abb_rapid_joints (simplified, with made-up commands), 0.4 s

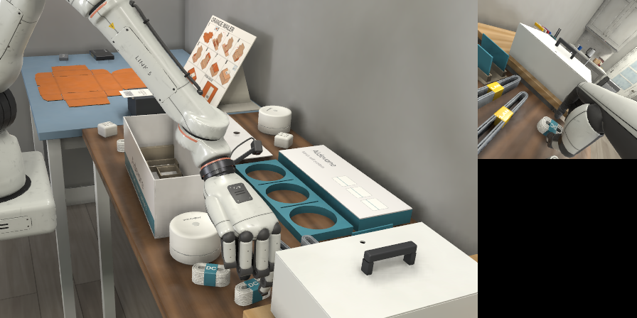R joints 37 24 115 -87 34 102, 495 -444 45, 2 -12 -99, 18 -98 12, 21, tips 21 37 177, 21 96 178, 9 61 105, -14 57 93, -30 56 84. Torso joints 472. Base. Camera 119 -1203 655, 37 84 -41, 92 -38 5
MoveAbsJ [36.7,23.8,114.9,-87.4,33.5,102.4], v10, fine, tool0;
g_MoveTo 21.0;
Set_thumb [21.2,36.5,176.6];
Set_index [21.3,96.5,178.4];
Set_middle [8.9,61.2,105.3];
Set_ring [-13.7,57.0,93.3];
Set_little [-30.4,55.8,84.1];
Set_torso [472.5];
Set_base [0.0,0.0,0.0];

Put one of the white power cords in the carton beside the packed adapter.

MoveAbsJ [36.6,25.1,115.1,-90.4,33.3,106.0], v30, fine, tool0;
g_MoveTo 20.6;
Set_thumb [21.5,37.2,176.9];
Set_index [21.0,95.7,178.3];
Set_middle [8.8,61.5,105.7];
Set_ring [-13.8,57.0,93.4];
Set_little [-30.2,55.8,84.2];
Set_base [-0.1,0.0,0.0];
